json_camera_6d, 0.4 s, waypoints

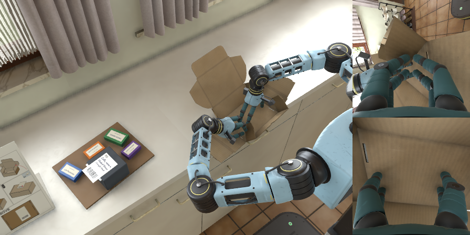R 342 -24 1456, 5 65 76, -62 62 -49, 112, tips 19 -66 131, 19 66 131, -19 66 131, -19 -66 131. L 276 47 1364, 79 7 61, -46 73 50, 5, tips 18 11 131, 19 -10 131, -19 -11 131, -19 11 131. Base. Camera 1119, -5 -65 -76
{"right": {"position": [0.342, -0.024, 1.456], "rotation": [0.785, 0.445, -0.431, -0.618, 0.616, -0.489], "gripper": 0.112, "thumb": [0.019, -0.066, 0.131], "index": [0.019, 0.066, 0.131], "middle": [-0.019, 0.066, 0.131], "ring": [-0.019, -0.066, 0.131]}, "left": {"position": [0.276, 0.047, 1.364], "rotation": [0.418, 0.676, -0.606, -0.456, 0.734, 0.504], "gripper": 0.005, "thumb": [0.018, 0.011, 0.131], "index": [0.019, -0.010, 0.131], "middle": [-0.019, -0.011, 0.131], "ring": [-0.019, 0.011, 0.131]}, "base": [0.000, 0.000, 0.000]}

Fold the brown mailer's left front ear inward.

{"right": {"position": [0.344, -0.018, 1.463], "rotation": [0.785, 0.442, -0.435, -0.618, 0.616, -0.489], "gripper": 0.101, "thumb": [0.019, -0.062, 0.132], "index": [0.019, 0.060, 0.134], "middle": [-0.019, 0.061, 0.133], "ring": [-0.019, -0.060, 0.133]}, "left": {"position": [0.212, 0.089, 1.328], "rotation": [0.419, 0.676, -0.606, -0.455, 0.734, 0.504], "gripper": 0.006, "thumb": [0.018, 0.011, 0.132], "index": [0.019, -0.012, 0.131], "middle": [-0.019, -0.011, 0.131], "ring": [-0.019, 0.011, 0.131]}, "base": [0.000, 0.000, 0.000]}
